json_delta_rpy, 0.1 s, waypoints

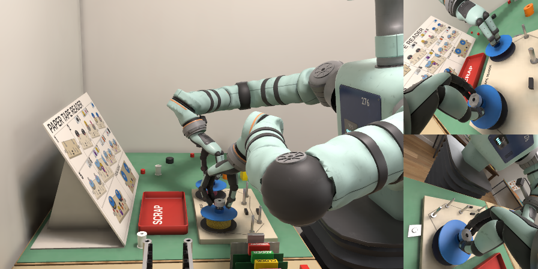R 412 -184 77, 0 1 -100, -67 75 1, 20, tips 11 23 104, 18 55 105, 4 55 104. L 410 -13 76, -1 0 -100, -81 59 1, 28, tips 13 -19 105, 18 -60 105, 3 -59 105. Base. Camera 530 802 438, -9 -97 -25, -100 8 3

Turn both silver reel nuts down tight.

{"right": {"position": {"x": -1.8, "y": -1.7, "z": -0.5}, "rotation": {"roll": -0.4, "pitch": -0.2, "yaw": -27.0}, "grip": 0.01, "thumb": {"thumb_x": 7.0, "thumb_y": 40.0, "thumb_z": -22.0}, "index": {"index_x": -1.0, "index_y": -25.0, "index_z": -12.0}, "middle": {"middle_x": 0.0, "middle_y": -11.0, "middle_z": -5.0}}, "left": {"position": {"x": 0.5, "y": -2.5, "z": 0.5}, "rotation": {"roll": 0.1, "pitch": -0.5, "yaw": 23.5}, "grip": 0.24, "thumb": {"thumb_x": -0.8, "thumb_y": -4.6, "thumb_z": 0.0}, "index": {"index_x": -0.9, "index_y": 3.8, "index_z": 0.0}, "middle": {"middle_x": 0.0, "middle_y": 4.7, "middle_z": 0.0}}, "base": {"forward": 0.1, "left": 0.0, "turn_left": 0.1}}
